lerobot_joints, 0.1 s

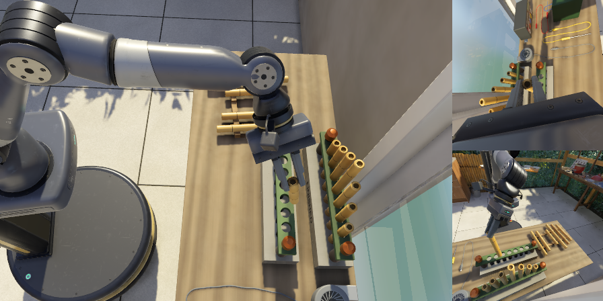R joints 8 46 48 143 -67 -92, 686 -214 286, 25 -60 -76, -97 -12 -23, 20. Torso joints 478. Base. Camera 508 -436 903, 9 44 -89, 99 -15 3
{"j1.pos": 8.1, "j2.pos": 45.9, "j3.pos": 48.0, "j4.pos": 142.6, "j5.pos": -67.2, "j6.pos": -91.5, "grip.pos": 19, "t1.pos": 478.4, "forward.pos": 0.0, "left.pos": 0.0, "turn_left.pos": 0.0}

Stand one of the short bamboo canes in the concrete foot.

{"j1.pos": 10.1, "j2.pos": 49.7, "j3.pos": 41.1, "j4.pos": 143.0, "j5.pos": -71.4, "j6.pos": -103.2, "grip.pos": 0, "t1.pos": 478.5, "forward.pos": 0.1, "left.pos": 0.1, "turn_left.pos": 0.0}
